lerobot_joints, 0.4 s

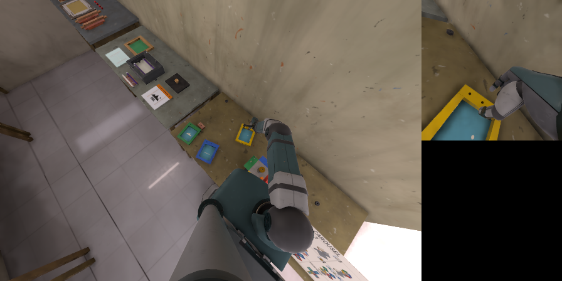R joints -29 100 55 -12 14, 604 324 853, -5 14 -99, 95 31 0, 29, tips 15 17 124, 15 77 125, 6 44 74. Torso joints 975. Base. Camera -18 210 1901, 27 24 -93, 66 -75 0
{"j1.pos": -28.7, "j2.pos": 100.2, "j3.pos": 54.5, "j4.pos": -12.4, "j5.pos": 13.7, "grip.pos": 30, "thumb_x.pos": 15.1, "thumb_y.pos": 16.6, "thumb_z.pos": 124.3, "index_x.pos": 15.3, "index_y.pos": 76.9, "index_z.pos": 125.4, "middle_x.pos": 6.2, "middle_y.pos": 43.5, "middle_z.pos": 74.4, "t1.pos": 975.0, "forward.pos": 0.0, "left.pos": 0.0, "turn_left.pos": 0.0}

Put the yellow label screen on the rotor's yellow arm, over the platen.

{"j1.pos": -28.6, "j2.pos": 101.9, "j3.pos": 52.5, "j4.pos": -12.3, "j5.pos": 13.6, "grip.pos": 27, "thumb_x.pos": 15.1, "thumb_y.pos": 20.6, "thumb_z.pos": 124.3, "index_x.pos": 15.4, "index_y.pos": 73.9, "index_z.pos": 125.4, "middle_x.pos": 6.3, "middle_y.pos": 43.7, "middle_z.pos": 74.3, "t1.pos": 974.9, "forward.pos": 0.0, "left.pos": 0.0, "turn_left.pos": 0.0}
